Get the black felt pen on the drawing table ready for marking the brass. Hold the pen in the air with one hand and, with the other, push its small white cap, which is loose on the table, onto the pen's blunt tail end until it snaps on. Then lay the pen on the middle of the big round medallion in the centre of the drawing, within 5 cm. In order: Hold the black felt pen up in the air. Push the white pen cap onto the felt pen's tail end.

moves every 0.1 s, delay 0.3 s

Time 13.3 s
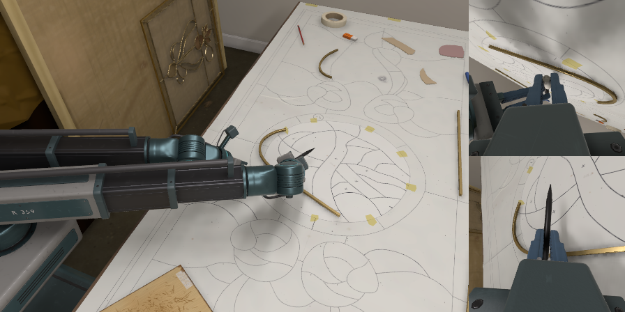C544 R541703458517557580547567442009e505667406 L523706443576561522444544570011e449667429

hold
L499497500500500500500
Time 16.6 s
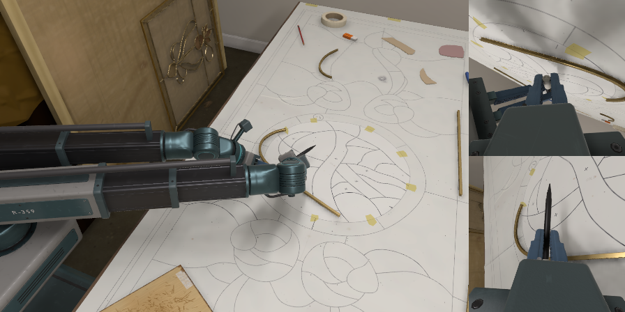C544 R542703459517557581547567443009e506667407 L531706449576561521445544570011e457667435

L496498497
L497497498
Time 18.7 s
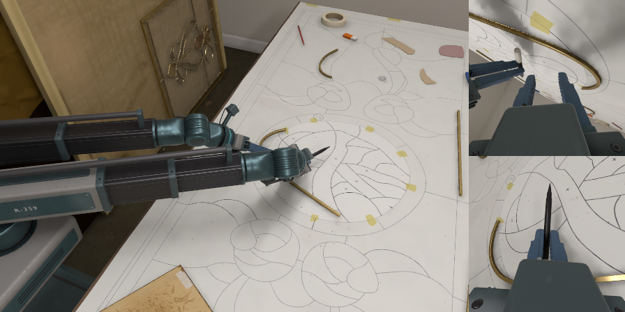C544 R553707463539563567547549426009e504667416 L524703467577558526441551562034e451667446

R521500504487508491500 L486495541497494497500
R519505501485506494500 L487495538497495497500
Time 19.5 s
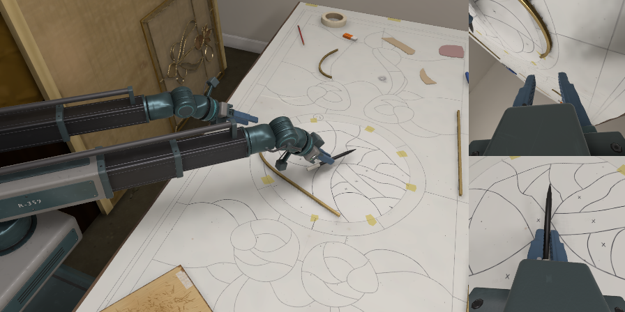C544 R571712466564571529536506407009e507667441 L513701500577554533437561548034e440667472

L498498501
R498498500500500500500 L499498500500500500500
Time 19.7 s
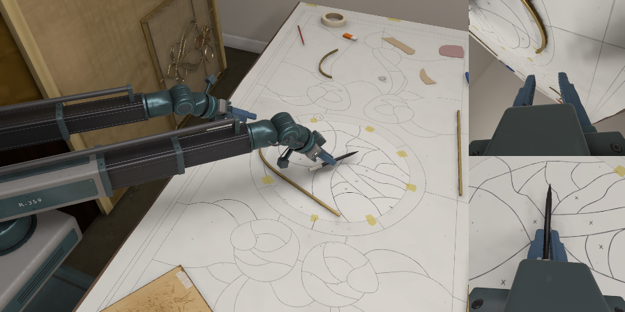C544 R572712466565572525534502406009e507667442 L513701502577554534436562547034e440667473

R498497499
R499497499
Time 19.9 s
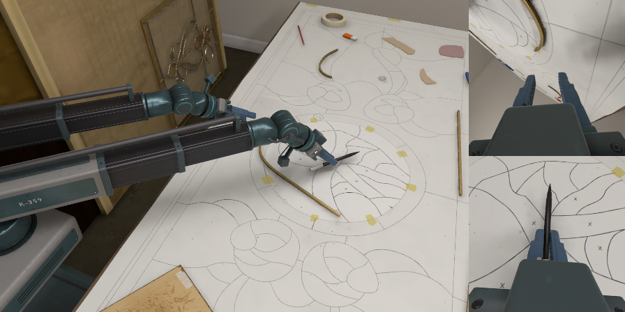C544 R573713466565572523533499406009e508667444 L512701502577554534436562546034e440667474

hold
R499499500500500501500
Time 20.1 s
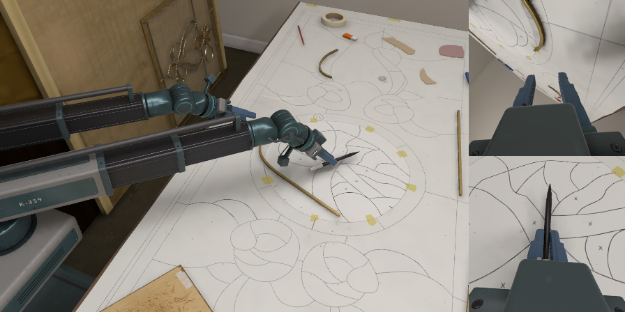C544 R572713466565572523533500406009e508667444 L512701503577554534436561546034e440667474

R499501500499500503500
R499503500499500504500
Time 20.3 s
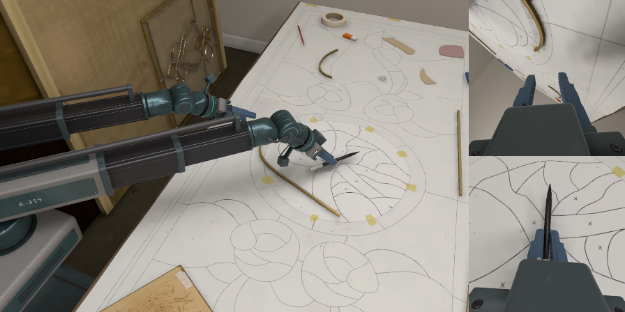C544 R573713466565572523533500406009e508667444 L512701503577554534436561546034e440667474

R499504500499500504500
R499503499499500504500
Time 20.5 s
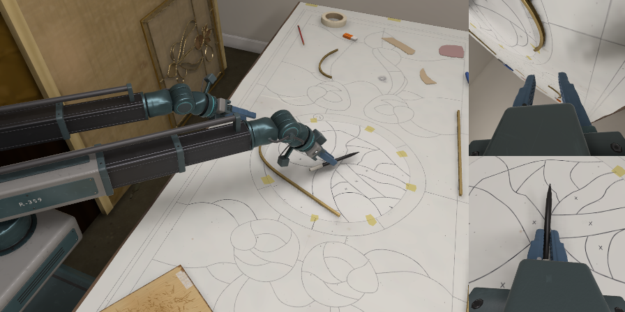C544 R572713466565573523533500406009e508667444 L512701503577554534436561546034e440667474

R499501499
R499497500500500500500
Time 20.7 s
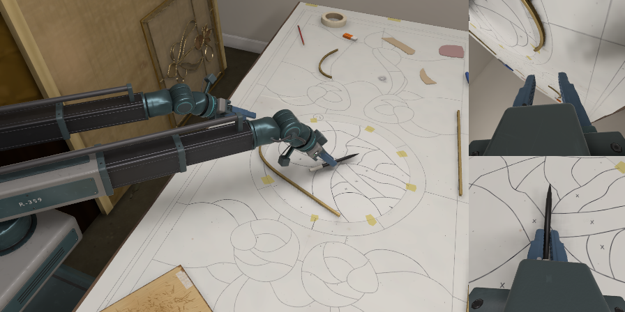C544 R573714467562575522533500406009e509667445 L512701503577554534436561546034e440667474

R499496500
hold
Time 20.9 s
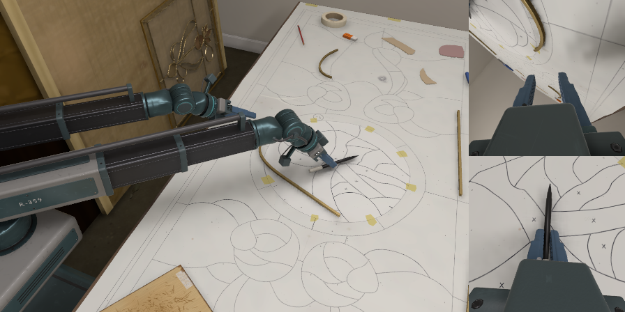C544 R573716466560577521533500406009e511667445 L512701502577554534436561546034e440667474

hold
hold
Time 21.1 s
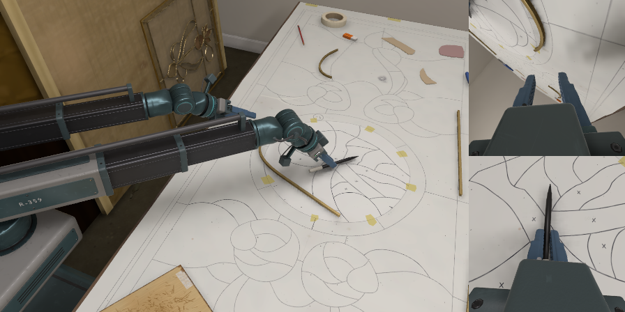C544 R573715466561577522533500406009e511667445 L512701502577554534436561546034e440667474

hold
R499497500500500500521
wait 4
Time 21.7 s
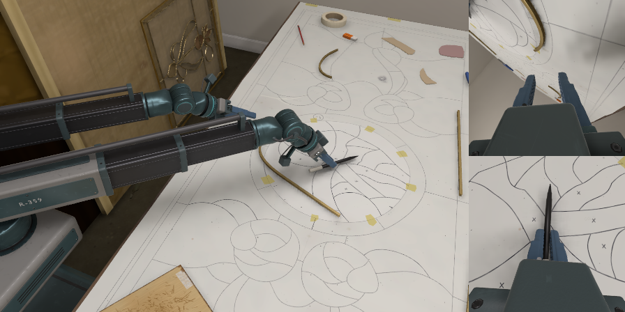C544 R573715467561576522533500406009e511667445 L512701503577554534436561546034e440667474

hold
R499497499500500500510
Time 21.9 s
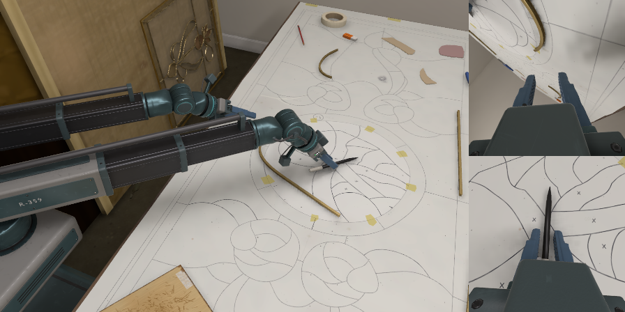C544 R573715467561576522533500406027e511667445 L512701503577554534436561546034e440667474

R499493499501500497500
R499486499503500493520
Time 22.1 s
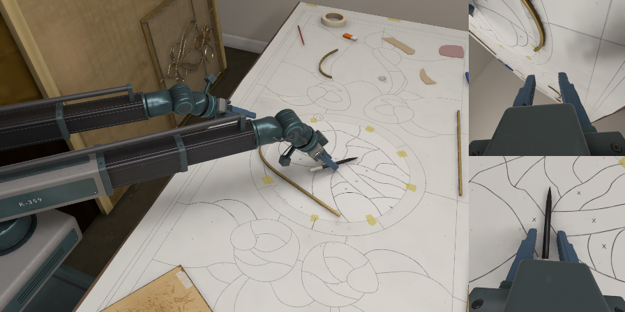C544 R573715467561576522533500406030e511667445 L512701503577554534436561546034e440667474

R499479500504500488500
R499472500505500485500
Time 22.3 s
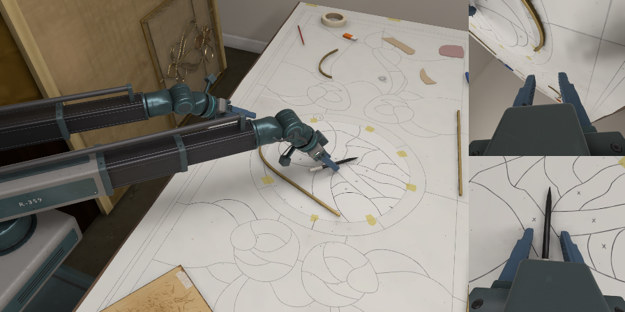C544 R573715466561576522533500406040e511667445 L512701503577554534436561546034e440667474

R499468500506500484500
R499466499506500483500
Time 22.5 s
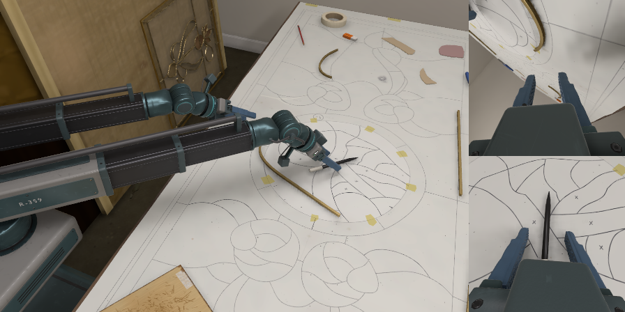C544 R573712466566572524533500406059e508667444 L512701503577554534436561546034e440667474

R500468500506500485500
R499472500505500487500
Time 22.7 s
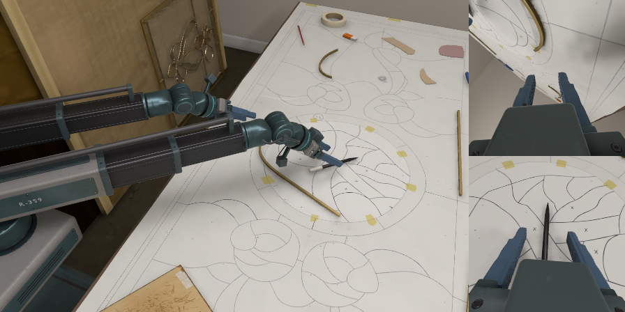C544 R573707467573563526533500406060e504667443 L512701503577554534436561546034e440667474

R499480500503500491500
hold
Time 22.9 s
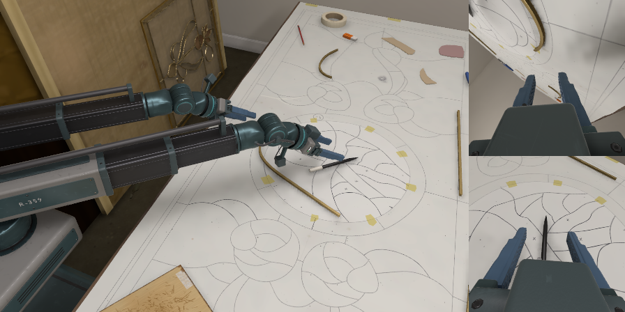C544 R573700466580552528533500406060e499667441 L512701503577554534436561546034e440667474

hold
hold
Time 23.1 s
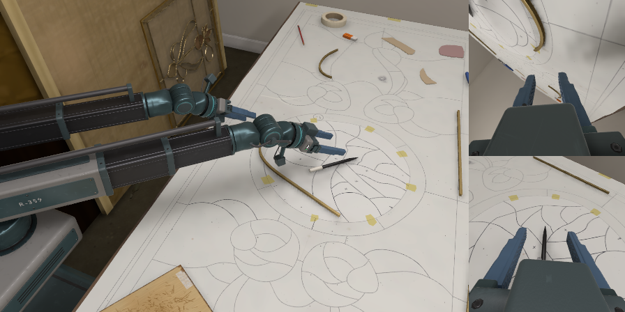C544 R573695466584545530533500406060e497667440 L512701503577554534436561546034e440667474

R499497499
hold
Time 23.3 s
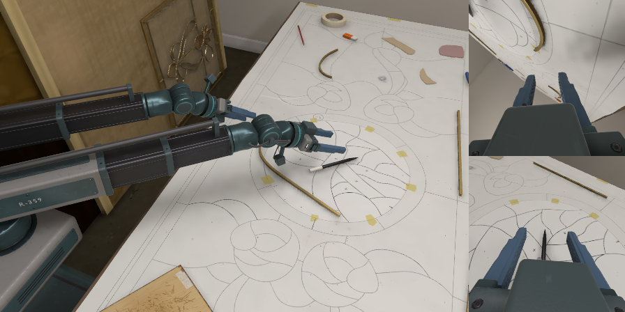C544 R573694467585543530533500406060e496667440 L512701503577554534436561546034e440667474

hold
hold
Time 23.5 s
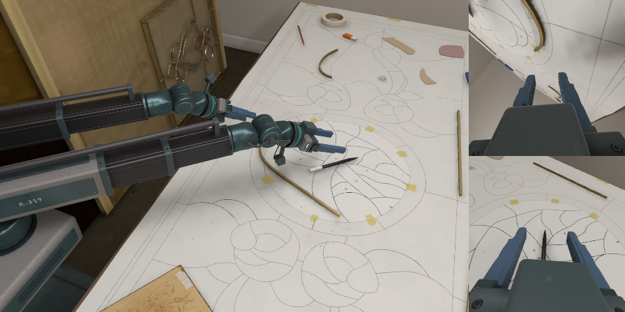C544 R573694467585543530533500406060e496667440 L512701503577554534436561546034e440667474

hold
hold
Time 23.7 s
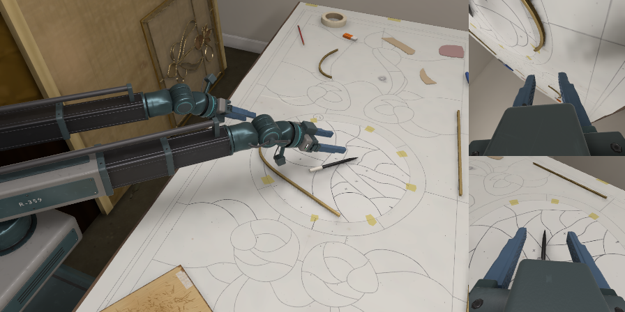C544 R573694466585543530533500406060e496667440 L512701503577554534436561546034e440667474

hold
hold
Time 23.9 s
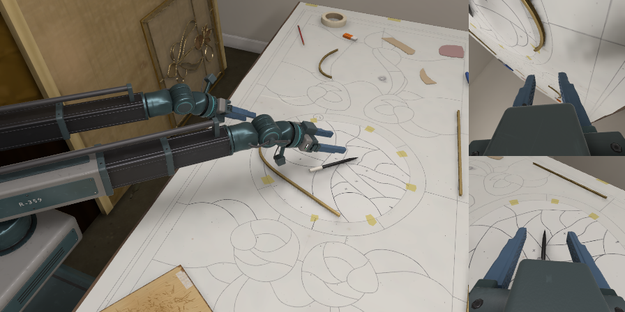C544 R573694466585543530533500406060e496667440 L512701503577554534436561546034e440667474

done
